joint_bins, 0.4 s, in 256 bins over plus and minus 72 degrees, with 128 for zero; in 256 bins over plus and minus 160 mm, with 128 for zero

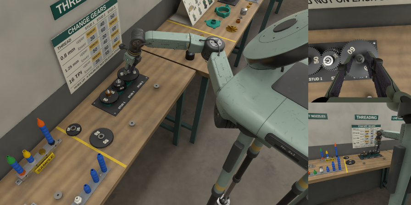R joints 45 98 -83 93 -92 82 36, 839 41 87, 31 7 -95, 23 -97 0, 39. Torso joints 618. Base. Camera -24 648 1015, 48 -44 -76, -68 -73 0

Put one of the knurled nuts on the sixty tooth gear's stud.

147 134 135 153 133 134 151 100 128 128 128 128
